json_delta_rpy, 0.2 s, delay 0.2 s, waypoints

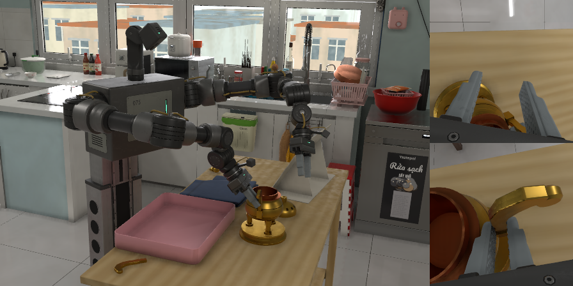R 556 127 160, 57 30 -76, 46 -89 -1, 15. L 658 255 265, 36 -31 -88, 8 -93 36, 44. Base. Camera 1530 -1134 842, -66 70 -28, 73 69 2

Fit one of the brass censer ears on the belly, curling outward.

{"right": {"position": {"x": -1.5, "y": -1.4, "z": 0.0}, "rotation": {"roll": -0.4, "pitch": -0.9, "yaw": 0.0}, "grip": 0.18}, "left": {"position": {"x": 0.4, "y": 0.5, "z": -0.3}}, "base": {"forward": 0.0, "left": 0.0, "turn_left": -0.1}}
